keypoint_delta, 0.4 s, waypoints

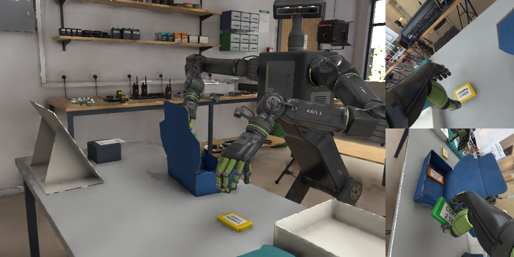R -28 284 1290, -29 96 -2, 3 -1 -100, 52, tips 15 16 124, 21 83 125, 4 83 125, -12 79 122, -27 79 110. L 113 307 811, -1 100 0, 81 0 58, 75, tips 15 -2 125, 21 -92 126, 4 -92 125, -13 -92 121, -27 -91 108. Base. Camera 1202, 0 20 98, 100 -1 0

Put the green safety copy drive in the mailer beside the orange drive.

R544525381485500452531501492t501528493i500483498m500490499r500499499l500501500 L500501499497499497504499502t500500500i500500500r500500500l499497499
